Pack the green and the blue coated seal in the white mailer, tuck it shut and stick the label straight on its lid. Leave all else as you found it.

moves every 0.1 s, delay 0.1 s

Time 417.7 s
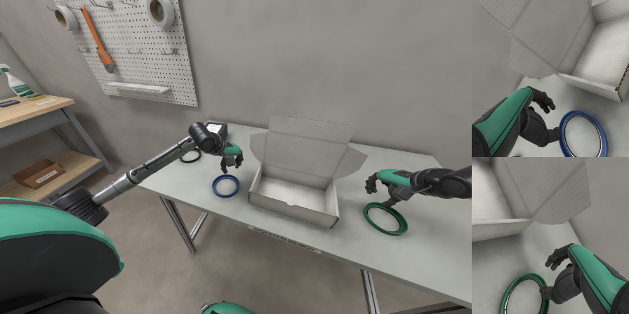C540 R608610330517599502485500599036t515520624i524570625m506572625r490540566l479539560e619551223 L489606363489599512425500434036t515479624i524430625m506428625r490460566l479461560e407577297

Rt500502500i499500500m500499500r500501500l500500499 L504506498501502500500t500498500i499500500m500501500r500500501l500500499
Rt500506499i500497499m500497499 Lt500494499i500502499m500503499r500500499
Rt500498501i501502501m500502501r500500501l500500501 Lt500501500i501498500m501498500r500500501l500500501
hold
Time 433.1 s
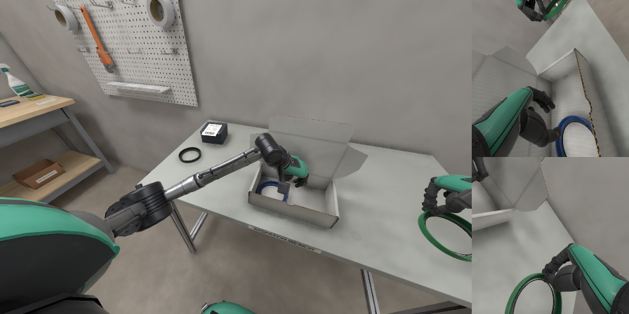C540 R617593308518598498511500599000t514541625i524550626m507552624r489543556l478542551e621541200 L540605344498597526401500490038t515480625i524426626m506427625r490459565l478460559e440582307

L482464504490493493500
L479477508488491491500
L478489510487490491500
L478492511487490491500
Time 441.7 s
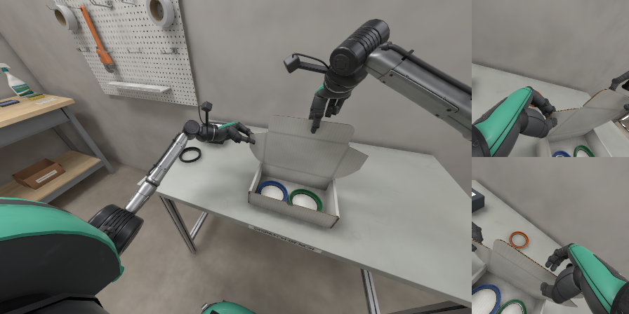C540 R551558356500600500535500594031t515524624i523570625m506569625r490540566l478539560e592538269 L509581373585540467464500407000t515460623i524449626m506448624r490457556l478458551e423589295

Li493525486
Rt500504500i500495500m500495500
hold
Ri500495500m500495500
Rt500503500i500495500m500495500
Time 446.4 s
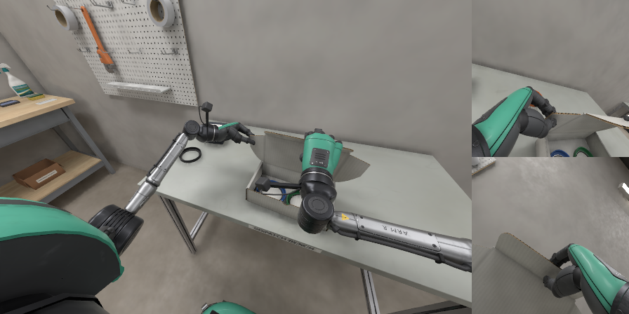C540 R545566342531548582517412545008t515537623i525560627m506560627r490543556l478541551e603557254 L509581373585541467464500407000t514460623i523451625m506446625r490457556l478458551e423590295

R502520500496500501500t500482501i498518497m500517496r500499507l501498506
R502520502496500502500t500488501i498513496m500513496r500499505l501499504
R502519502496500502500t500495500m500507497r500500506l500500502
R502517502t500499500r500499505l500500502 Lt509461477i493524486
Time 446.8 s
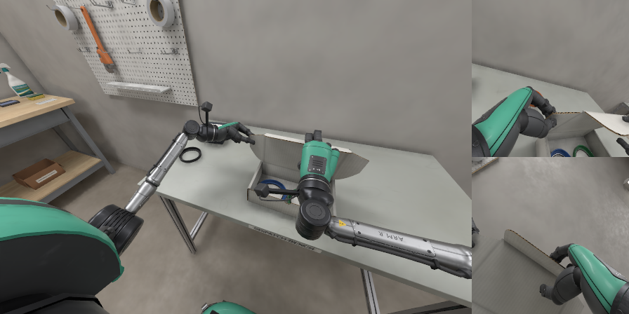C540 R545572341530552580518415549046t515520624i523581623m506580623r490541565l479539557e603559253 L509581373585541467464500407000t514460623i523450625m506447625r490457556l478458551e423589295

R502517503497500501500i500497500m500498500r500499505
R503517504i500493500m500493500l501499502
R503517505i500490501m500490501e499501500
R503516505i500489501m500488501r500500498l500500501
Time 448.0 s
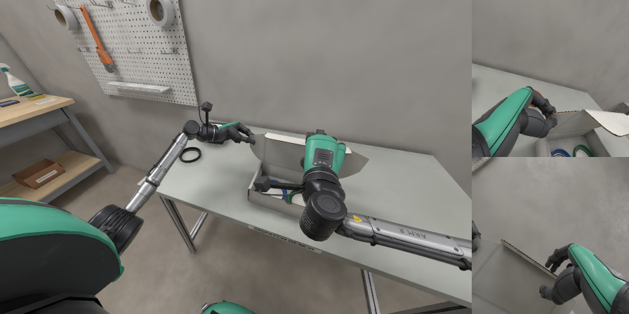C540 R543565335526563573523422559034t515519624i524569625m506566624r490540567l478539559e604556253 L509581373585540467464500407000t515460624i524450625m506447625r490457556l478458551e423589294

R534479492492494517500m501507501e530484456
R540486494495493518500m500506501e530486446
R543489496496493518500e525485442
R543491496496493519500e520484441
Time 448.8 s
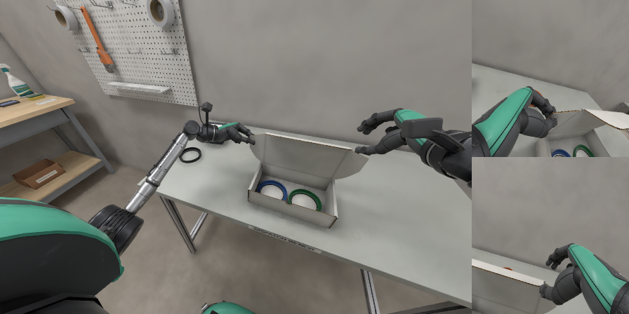C540 R572554331478576561542451576040t515519624i524574625m506574625r490540567l478539559e621543215 L509581373585540467464500407000t515460624i524450625m506447625r490457556l478458551e423589295

R541492497496492519500
R539494498496493519500
R534500500496493519500
R529509502496493519500
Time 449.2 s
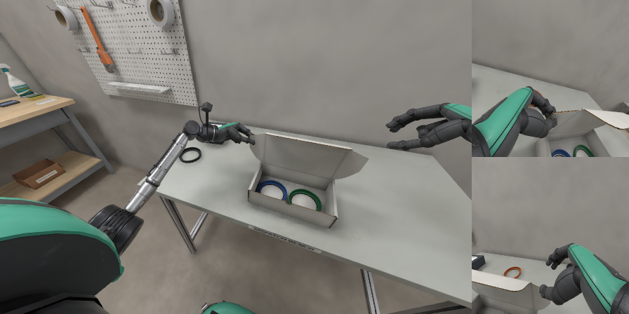C540 R587551330453571553544468584040t515519624i524574625m506574625r490540567l478539559e621538203 L509581373585540467464500407000t515460624i524450625m506447625r490457556l478458551e423589295

R521520505496493519500
R515529508496493519500
R509537510496492519500
R506541511496493518500
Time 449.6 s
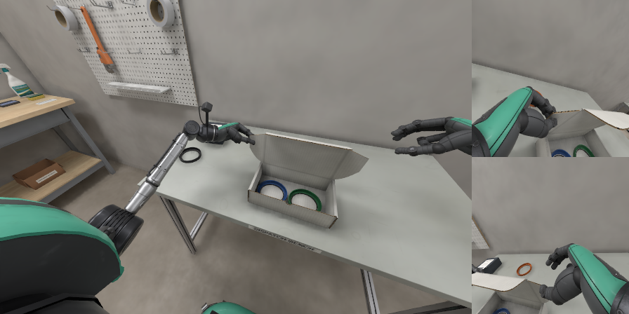C540 R595560332431558543543484589040t515519624i524574625m506574625r490540567l478539559e621541204 L509581373585541467464500407000t515460624i524450625m506447625r490457556l478458551e423589295

R502542512496493517500
R497539513497494516500e496523524
R489531514498496511500
R482521515499498505500
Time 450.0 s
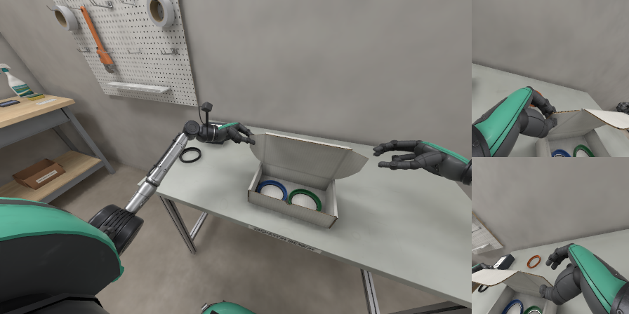C540 R594575337416542533536498593040t515519624i524574625m506574625r490540567l478539559e620550213 L509581373585541467464500407000t515460624i524450625m506448625r490457556l478458551e423589295

R478514514
R479511512
R487506507
hold
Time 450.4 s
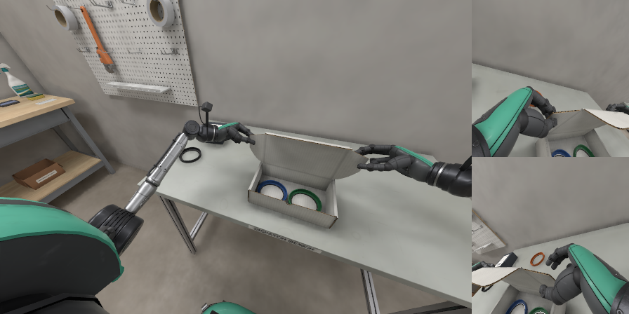C540 R586581342414541532535500594040t515519624i524574625m506574625r490540567l478539559e619554219 L509581373585541467464500407000t515460624i524450625m506448625r490457556l478458551e423589295

hold
R500499499
hold
Rt500505500i500495500m500495500
hold
Rt500505500m500495500
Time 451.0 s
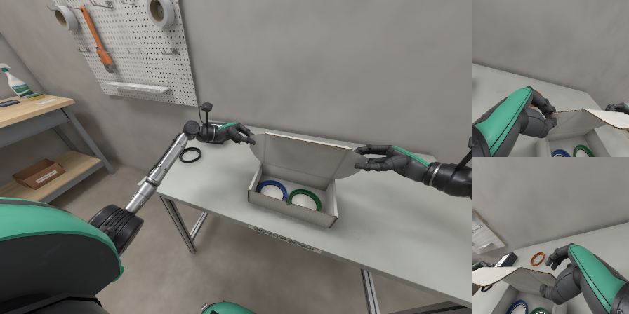C540 R586581342415541532535500594035t515522624i524572625m506572625r490540567l478539559e618555220 L509581373585540467464500407000t515460624i524450625m506448625r490457556l478458551e423589295

Rt500504500i500495500m500495500
Rt500504500m500495500
Rt500504500i500495500m500495500
Rt500504500i500495500m500495500
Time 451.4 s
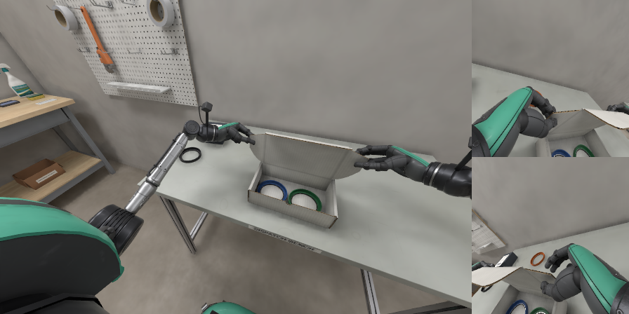C540 R586581342415541532535500594024t515527624i524566625m506565625r490540567l478539559e618555220 L509581373585540467464500407000t515460624i524450625m506448625r490457556l478458551e423589295

Rt500504500i500495500m500495500
Rt500504500i500495500m500495500
Rt500504500i500495500m500495500
Rt500504500i500495500m500495500
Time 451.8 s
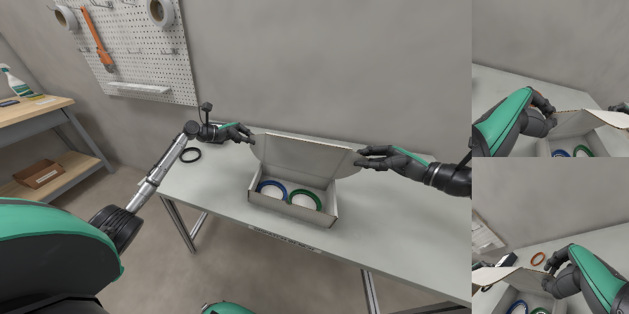C540 R586581342415541532535500594013t515532624i524560625m506559625r490540567l478539559e618555220 L509581373585540467464500407000t515460624i524450625m506448625r490457556l478458551e423589295

Rt500502500i500495500m500495500
Rt500499500i500495500m500495500
Ri500495500m500495500
Rt500507498i499498499m500498499r500500499
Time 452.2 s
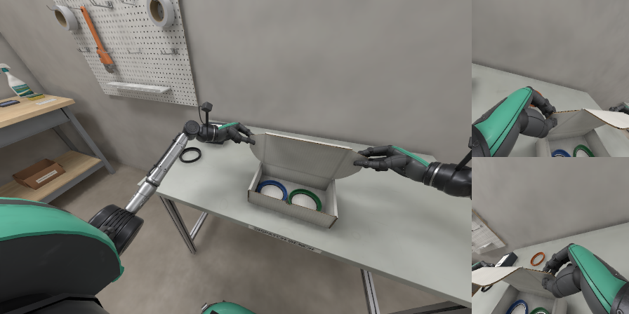C540 R586581342415541532535500594006t515533625i524554626m506553625r490540567l478539559e618555219 L509581373585540467464500407000t515460624i524450625m506448625r490457556l478458551e423589295

Rt502522493i498492496m500493495r500500497l501500498
Rt504536484i496485492m499486491
R500500500t506541477i496481490m498480487r500500497l501501497e497510499 Lt508461477i492525485m499516491
Rt506539477i496481490r500500497e495517499
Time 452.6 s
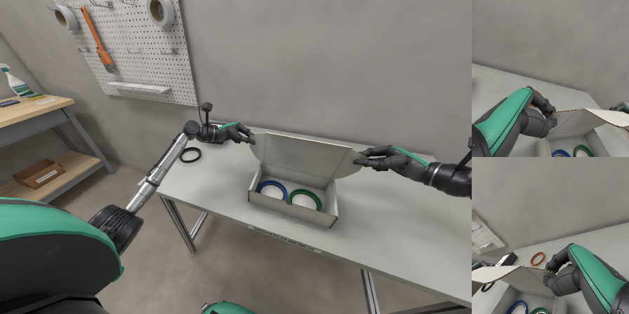C540 R586581342415541532535500594000t515539623i522551624m506552624r490540564l479539558e618555220 L509581373585540467464500407000t515460624i524450625m506448625r490457556l478458551e423589295

Ri497480489r500500497l501500498e493521499
Rm498479487r500500497l500500498e492521500
Rr500500497l500500498e491522500
Re490523501
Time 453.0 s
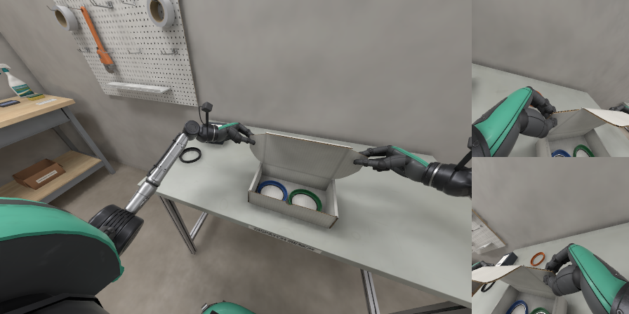C540 R586581342415541532535499594000t515539623i522551624m506552625r490540560l479540555e616562219 L509581373585540467464500407000t515460624i524450625m504448625r490457556l478458551e423589295

R500500500499500500500r500501497l500501498e488525502
Re486525504
R499501498499503500500e487522499 L501501499500498500500
R498501494500508500500r499501499l500501498e494512487 L504503497500495500500
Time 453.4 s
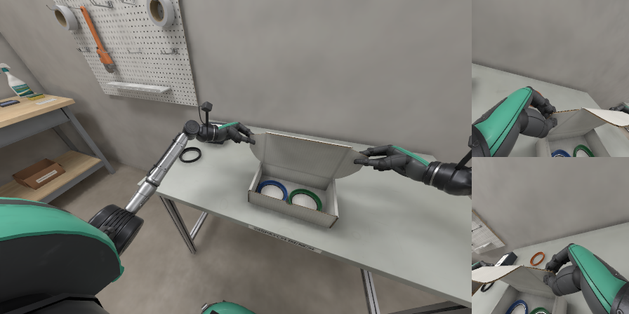C540 R586581342415541532536500593000t515539623i522550624m506551625r491541557l479541552e611572220 L509581373585540467464500407000t515460624i524450625m504448625r490457556l478458551e423589295

R497502491500514500500e503499477 L504505494500490500500
R496502490499517500500e509490473 L503505490500486501500
R493502490499519500500m498479486r500501499e508489475 L502505487500482501500
R490502491500519501500e501498480 L503504487499481500500
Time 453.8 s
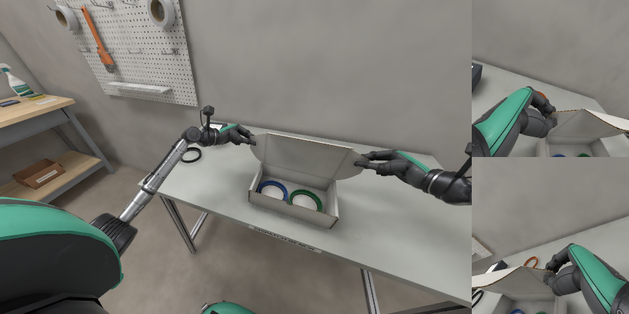C540 R585581340423542549553500585000t515539623i522550624m506552625r490542557l478542551e612573213 L510581372589541482480501402000t515460624i524450625m504448625r490457556l478458551e420592290

R488502492500518501500e491514485 L505504486499481500500
R487502494500518501500e480530492 L507504486499481500500
R486502494500519501500e471539497 L508503485500481500500t507460475i493521489m500519488
R485502495500519501500 L510503486500482500500
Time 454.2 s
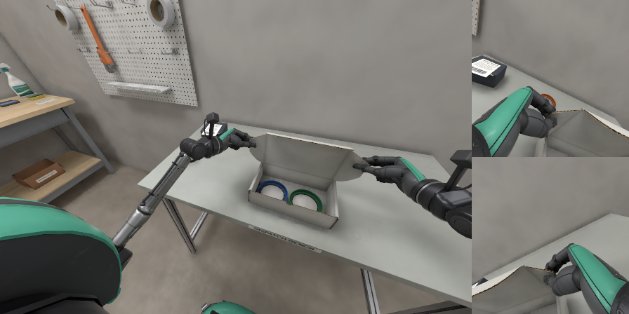C540 R583581337439542567574500567000t515540623i522551624m506552625r490542556l478542551e609577206 L509581369591541507507500400000t515460624i524450625m504447625r490457556l478458551e420597280

R484502496500519501500 L511503486499482499500
R484502498500519501500 L512502487499481499500e537517472
R483502499500519501500 L512502487499481500500e533513476
R483502500500518500500 L513502488500481500500i492524487e529508482
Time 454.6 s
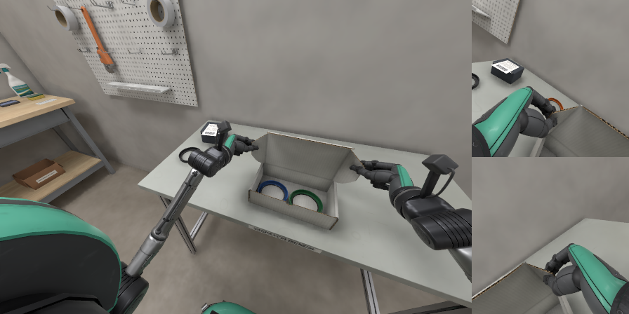C540 R580581335460541582590500544000t516540623i522551624m506551624r490542556l478542551e595592207 L510582365586540531534500406000t516459623i525448626m506448625r490457556l478458551e431605268

R482502500500518500500 L513502489500481500500e527506486
R481503501500518501500 L513502490500481500500e526504489
R480503501500518501500 L513502489499482500500e524502493
R480504501499518501500 L513503488499482500500e522500497
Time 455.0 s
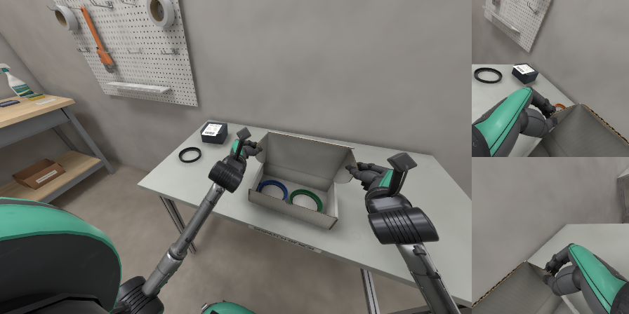C540 R577581334484540590598500517000t516539623i522552625m506551624r490542556l478542551e579602213 L513582362574540554559500419000t516460623i525448626m506448624r490457556l478458551e442608262

R479506499499516500500 L512505487499483500500e517500499
R477509496499513500500 L510507484500485500500e510500501
R477513492499508501500t504538478r500501500 L507511481500490501500e499500501
R479518488499503501500 L503516479499496501500e485500500
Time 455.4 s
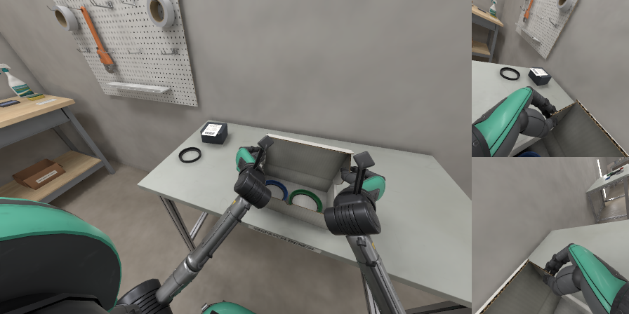C540 R572582332507540591600499493000t517540623i523552625m506552625r490542556l478542551e566606219 L515584357559540570576500436000t516460624i525447626m506448625r490457556l478458551e448608261

R481523485 L499522479e474499500
R484528484t505539476i495479489m498480487 L496525479t504460475m498517489e470499497
R487529486 L495527482e474499491
R492530488 L494527487e480500485
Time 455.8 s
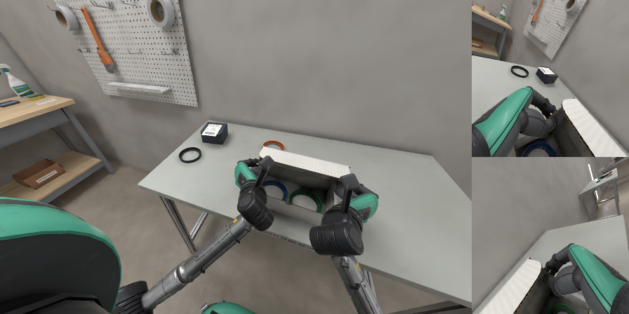C539 R569590324510539592599499489000t517540623i524553625m506552625r490543556l478542551e564607212 L512591349557539572579501438000t517460624i525446626m507448625r490457556l478458551e440608260

R495525493 L495522491e488500483
R496516498 L497514495
R497508502
hold
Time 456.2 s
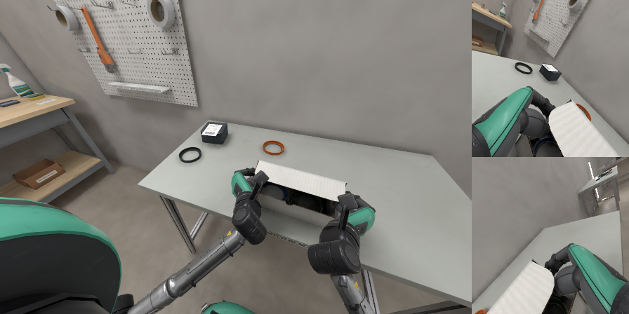C539 R568596321509539592600499490000t518539623i525552624m506551625r490543556l478542551e565607205 L510597346557539572578501437000t516460624i525447626m507448625r490457556l478458551e434608255

hold
Lt502476489i495514494m498510494
Lt500498499i500501499m500501499
Lt500501500i500499500m501499500
Lt500501500i501499500m501498500
Lt500501500i500498500m500498500
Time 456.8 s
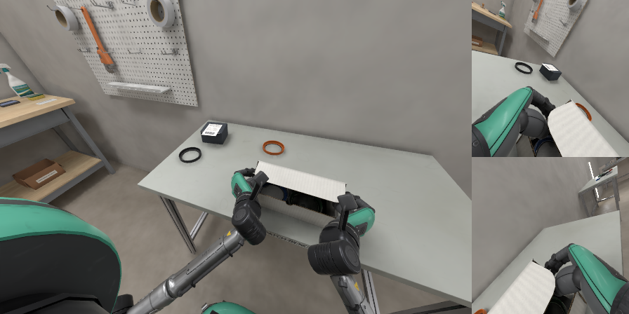C540 R568596321509539592600500490000t518539623i525552624m506551625r490543556l478542551e565607204 L510598346558540571578501437001t516462624i525446626m507447625r490457556l478458551e434608254

Lt500502500i500498500m500498500
Lt499508500i500490499m500492500r500501502l500501501
Lt499513500i498485498m500487500r500502506l501502505
Lt499516500i499484499m500484500r500501504l500501504
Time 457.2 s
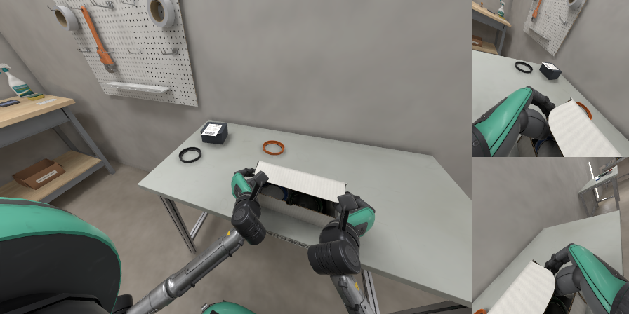C540 R568596321509539592600500490000t518539623i525552624m506551625r490543556l478542551e565607204 L510598346558541571577500436008t516465624i525442626m507443625r490457556l478458551e434608254

Lt499517500i499484500m500483500r500503504l501502504
Lt500518500i500485500m500483500r500502504l501502503
Lt500518500i500484500m499482500l501501503
Lt500518500i500483500m499482500
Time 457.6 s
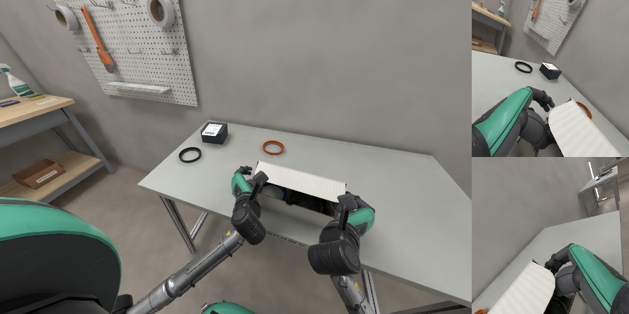C540 R568596321509539592600500490000t518539623i525552624m506551625r490543556l478542551e565607205 L510598346558541570577500436049t515485624i524421625m507422625r490461562l479461556e434608254

Lt500518500i500483500m500482500r500499502l500500501
Lt500515499i499488500m500484500l500500501
Li499493499l500500501
Lt500504499i500496499m500495500
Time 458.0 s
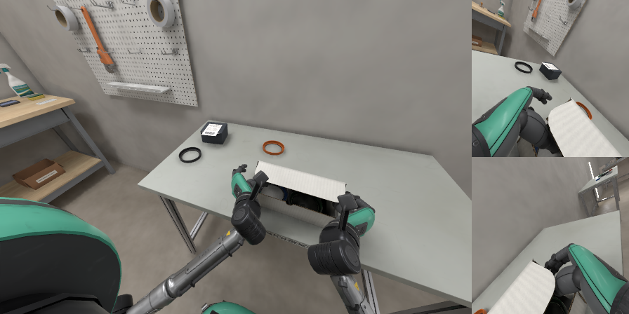C540 R568596321509539592600500490000t518539623i525552624m506551625r490543556l478542551e565607205 L510598346558541571577500436095t515509624i524399625m506399625r490460565l479461559e434608254

hold
hold
hold
L496500496
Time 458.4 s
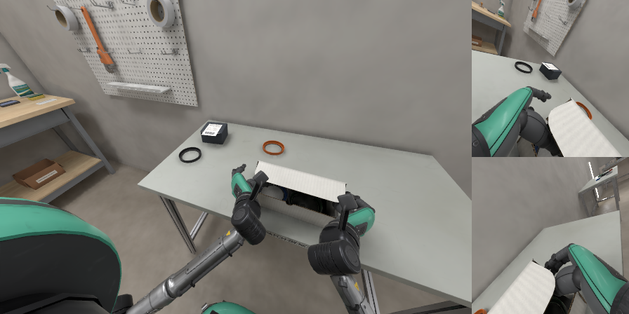C540 R568596321509539592600500490000t518539623i525552624m506551625r490543556l478542551e565607204 L510598346558541571577500436096t515513623i524396625m506394625r490460566l479461559e434608254

L486500487
L475501482
L466502487499501500500
L463502503498503501500e460487495
